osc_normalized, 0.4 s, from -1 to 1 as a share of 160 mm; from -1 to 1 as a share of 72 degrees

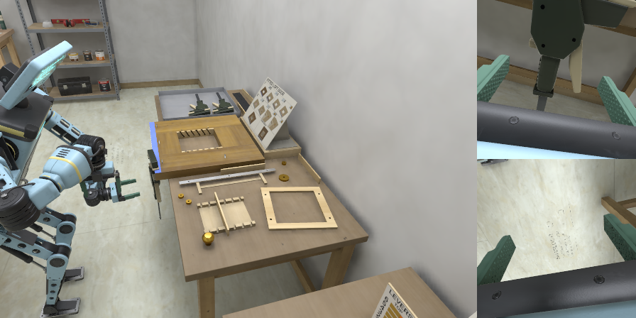R 412 -305 937, 0 0 -100, 100 -1 0, 110. L 507 4 703, 99 14 1, 14 -99 -1, 110. Base. Camera 623 -1347 1712, 26 80 -54, 96 -29 4

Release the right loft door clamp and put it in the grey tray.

[0.000, 0.000, 0.000, 0.000, 0.000, 0.000, -1.00, 0.085, 0.011, 0.004, 0.000, 0.000, 0.000, -1.00, 0.000, 0.000, 0.000]
